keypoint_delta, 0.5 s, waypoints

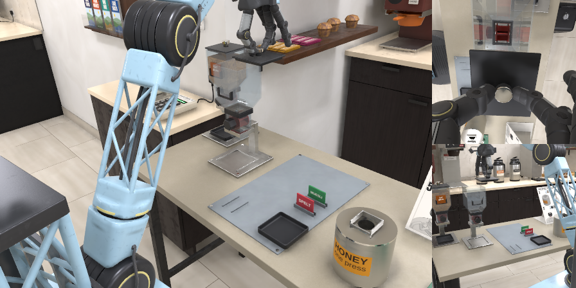R 108 275 1122, 1 100 0, 76 -1 65, 21, tips 0 -24 175, 30 95 177, 0 21 177, -30 98 175. Base. Camera 697, -3 47 88, 100 6 0

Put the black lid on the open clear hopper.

R439509561510500510488500491t500512495i500500500m500480492r500500500 B500500500
